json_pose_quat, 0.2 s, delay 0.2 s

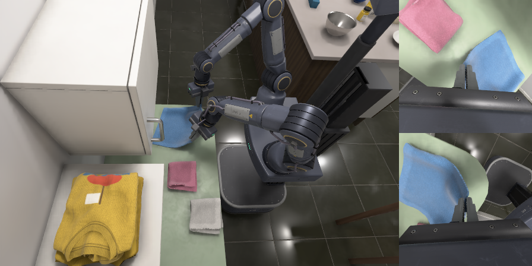R 431 -107 909, 0 15 -99, -90 -44 -7, 5. L 466 79 908, 37 6 -93, 60 -77 19, 2. Base. Camera 532 553 1735, -10 -51 -85, -100 5 9
{"right": {"position": [0.431, -0.107, 0.909], "rotation": [0.064, -0.847, 0.527, 0.039], "gripper": 0.005}, "left": {"position": [0.466, 0.079, 0.908], "rotation": [0.033, 0.923, 0.335, 0.188], "gripper": 0.002}, "base": [0.000, 0.000, 0.000]}

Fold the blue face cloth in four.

{"right": {"position": [0.411, -0.109, 0.910], "rotation": [0.098, -0.809, 0.573, 0.090], "gripper": 0.006}, "left": {"position": [0.438, 0.081, 0.910], "rotation": [0.033, 0.890, 0.436, 0.126], "gripper": 0.000}}
